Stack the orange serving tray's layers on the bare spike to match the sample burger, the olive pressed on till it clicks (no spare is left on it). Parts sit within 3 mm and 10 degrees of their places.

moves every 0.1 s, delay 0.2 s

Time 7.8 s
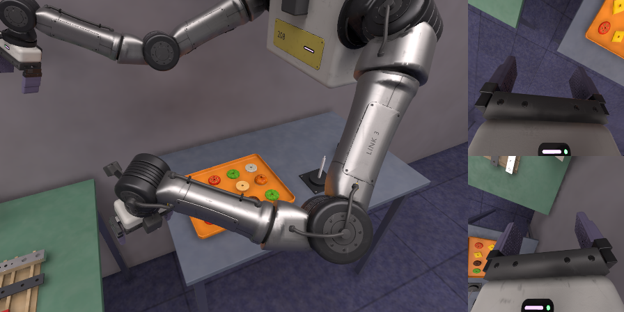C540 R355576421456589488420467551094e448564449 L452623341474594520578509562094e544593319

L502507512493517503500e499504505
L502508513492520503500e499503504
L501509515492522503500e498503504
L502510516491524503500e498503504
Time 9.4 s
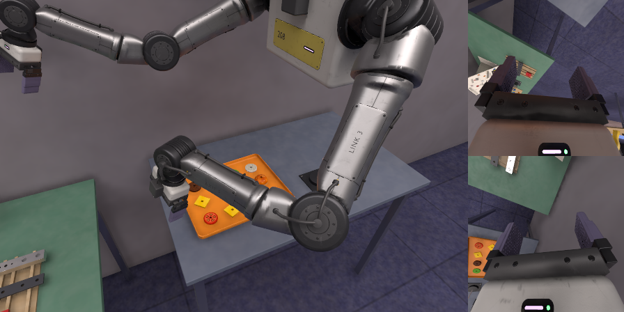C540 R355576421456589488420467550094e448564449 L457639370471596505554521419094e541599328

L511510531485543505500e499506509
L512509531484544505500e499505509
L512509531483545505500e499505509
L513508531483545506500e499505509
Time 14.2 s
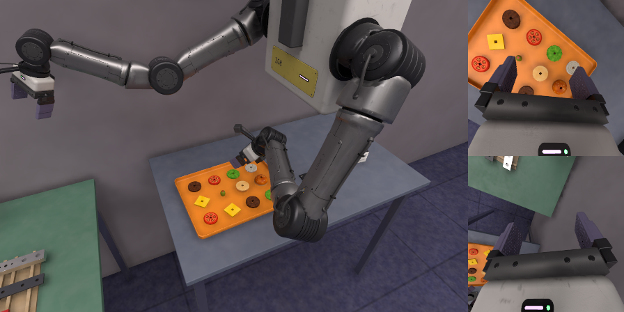C540 R355597421456589488420467551094e448583449 L508666449445574539558500581094e541629350

R500523500e500523500 L500522500e500522500
R500522500e500523500 L500522500e500522500
R500522500e500523500 L500522500e500522500
R500518500e500521500 L500519500e499521499
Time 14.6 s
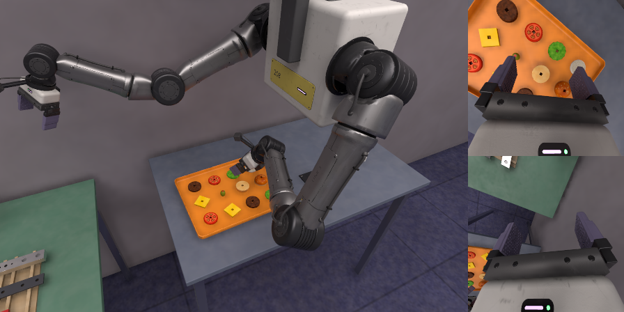C540 R355606421456589488420467551094e448592449 L508676449445574539558500581094e541638350

R500513500e499517500 L500513500e498519499
R499506500 L500506500
hold
hold
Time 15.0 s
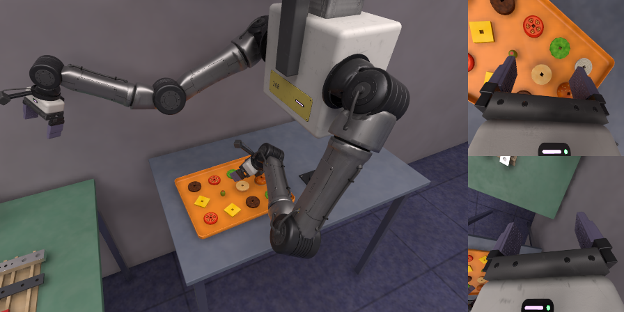C540 R355613421456589489420467550094e447601449 L508682449445574539558500581094e541648350

hold
hold
L500513500500499500477
R500500500 L499525500500497499500
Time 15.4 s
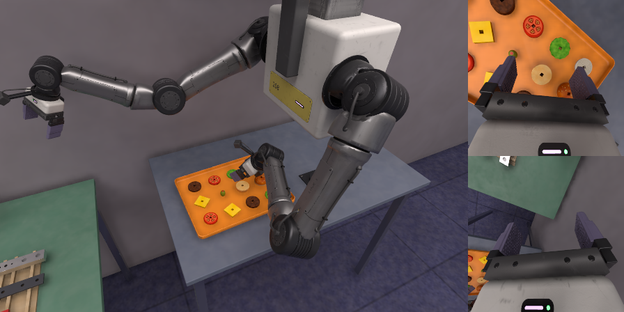C540 R355613421456589488420467551094e447601449 L508682449445574539558500581094e541647350

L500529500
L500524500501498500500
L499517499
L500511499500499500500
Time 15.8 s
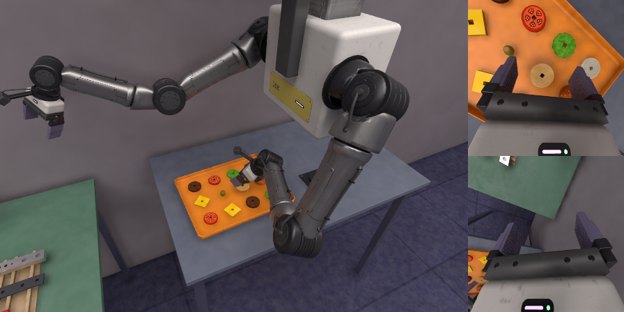C540 R355613421456589488420467550094e447601449 L508692450445574538556500583082e544649352

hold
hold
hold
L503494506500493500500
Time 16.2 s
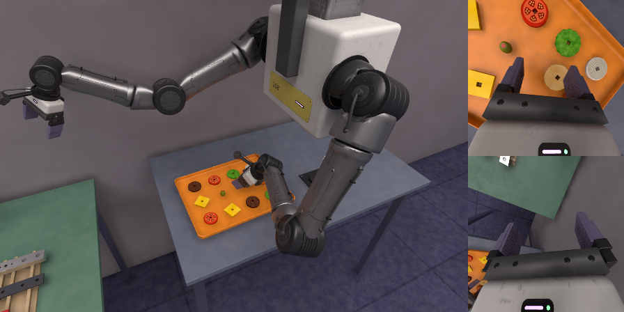C540 R355613421456589488420467551094e447601449 L508695449444574537555500583071e545650352

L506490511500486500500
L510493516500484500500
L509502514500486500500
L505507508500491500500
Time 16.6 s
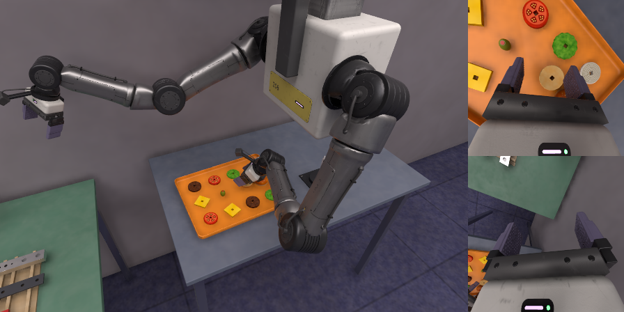C540 R355613421456589488420467550094e447601449 L509693452440574530545499589071e548652356

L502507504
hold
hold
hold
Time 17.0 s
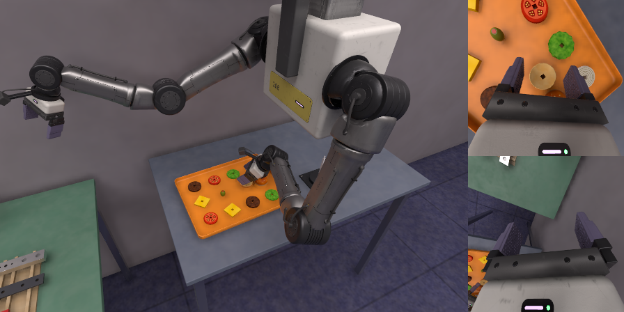C540 R355613421456589488420467551094e447601449 L511695455438574524535500594071e553655364

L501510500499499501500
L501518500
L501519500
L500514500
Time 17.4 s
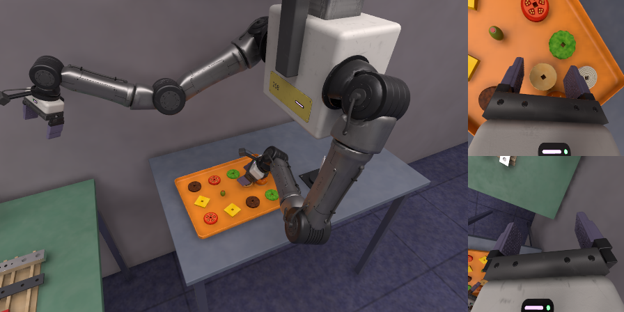C540 R355613421456589488420467551094e447601449 L511697455437574522534501594071e553655364

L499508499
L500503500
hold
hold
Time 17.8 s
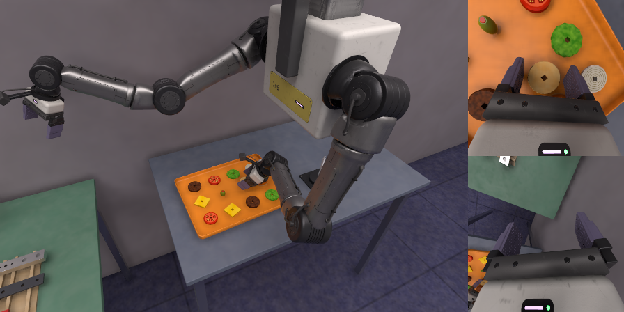C540 R355613421456589488420467551094e447601449 L511702455437574523534501594071e554656365

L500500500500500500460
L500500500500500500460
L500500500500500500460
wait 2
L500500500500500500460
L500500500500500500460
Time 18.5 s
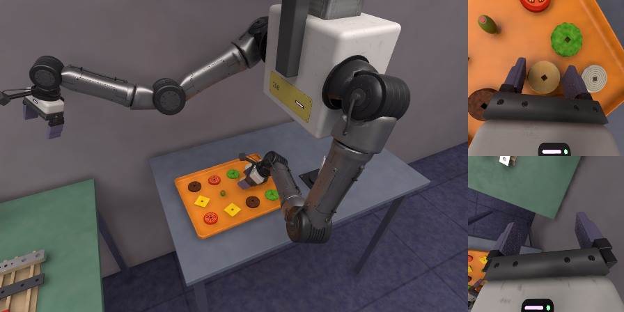C540 R355613421456589488420467551094e447601449 L511702455437574523534501594056e554656365

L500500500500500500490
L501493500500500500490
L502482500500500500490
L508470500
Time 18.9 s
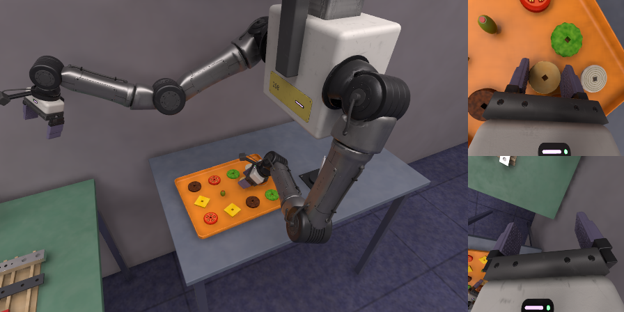C540 R355613421456589488420467550094e447601449 L511702455437574523534501594055e554656365

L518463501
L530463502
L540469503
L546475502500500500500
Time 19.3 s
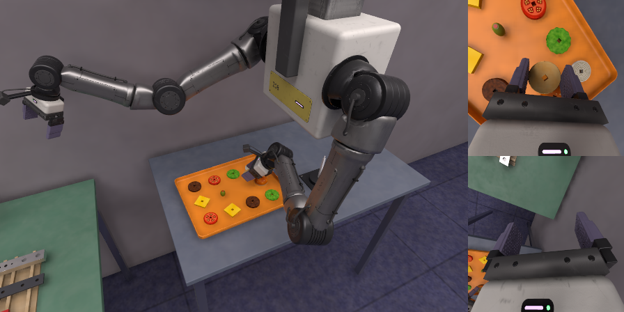C540 R355613421456589488420467550094e447601449 L518688456437574523534500594055e556656364

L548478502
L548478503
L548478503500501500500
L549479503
